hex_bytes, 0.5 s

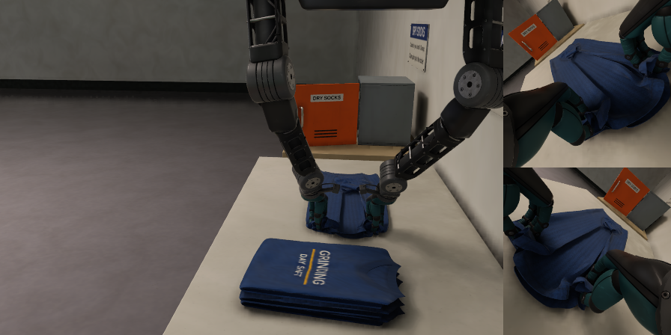R 366 603 1442, 0 100 0, -3 0 100, 4, tips 16 40 122, 20 58 123, 4 59 123, -13 60 122. L 205 603 1466, 0 100 1, -33 1 -94, 4, tips 16 -41 121, 21 -59 124, 4 -61 124, -12 -60 122. Base. Camera 1419, 0 27 96, 100 0 0

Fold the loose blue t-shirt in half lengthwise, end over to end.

7F88187F2800800800FEF8018277F27FE7D27FB8067DB7FA7FE7DB7F87F97E37FD800800800FFF7FF7F27FB80780F7F67FD81F7FD7FE820803800800800
